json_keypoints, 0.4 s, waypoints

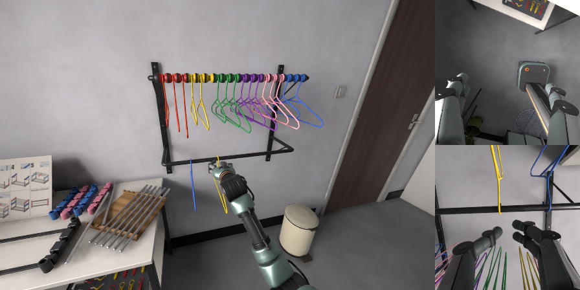R 685 -370 272, 93 -30 -18, 31 95 -1, 16, tips 0 -17 146, 12 16 147, -12 16 147. L 349 400 353, 0 0 -100, 0 -100 0, 126, tips 0 75 145, 12 -74 147, -12 -74 147. Base. Head -30 23. Camera 133 -46 642, 80 -46 -39, -50 -87 0
{"right": {"points": [572.8, -333.9, 293.6, 679.4, -387.6, 271.9, 690.5, -353.2, 271.4], "thumb": [0.0, -17.2, 145.8], "index": [11.5, 16.1, 146.7], "middle": [-11.5, 16.1, 147.1]}, "left": {"points": [349.7, 400.6, 472.8, 349.4, 327.0, 353.1, 349.3, 473.1, 352.4], "thumb": [0.0, 75.1, 145.4], "index": [11.5, -74.1, 146.5], "middle": [-11.5, -74.1, 146.5]}, "base": [0.0, 0.0, 0.000], "head": [-0.525, 0.402]}

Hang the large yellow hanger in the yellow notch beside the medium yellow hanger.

{"right": {"points": [635.0, -380.3, 201.9, 741.9, -434.2, 181.5, 753.1, -399.4, 181.2], "thumb": [0.0, -17.2, 145.7], "index": [11.5, 16.6, 146.7], "middle": [-11.5, 17.0, 147.1]}, "left": {"points": [349.8, 400.4, 472.8, 349.4, 326.9, 353.1, 349.3, 473.0, 352.5]}, "base": [0.0, -0.1, 0.000]}
